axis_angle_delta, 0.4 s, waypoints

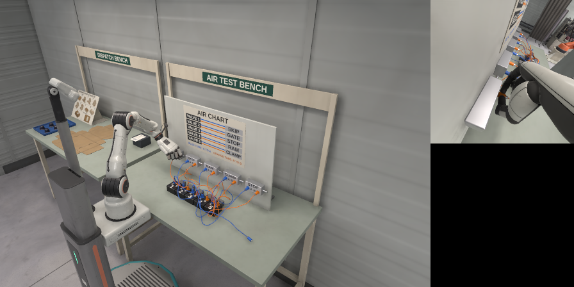R 633 153 980, 27 0 -96, -1 -100 0, 0, tips 24 53 154, 27 80 157, 9 64 89, -15 62 79, -31 59 72. Base. Camera -578 -1274 2063, 67 58 -46, 65 -76 -2

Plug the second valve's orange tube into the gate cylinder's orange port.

position: 1.0 0.2 -0.1; rotation: -0.03 0.71 0.71 0.3; gripper: 0.1; thumb: 0.4 2.0 -1.1; index: 0.3 -2.0 -1.2; middle: 0.0 0.0 0.0; ring: 0.1 -0.1 0.0; little: 0.1 0.0 0.1
base: 0.0 0.0 0.0
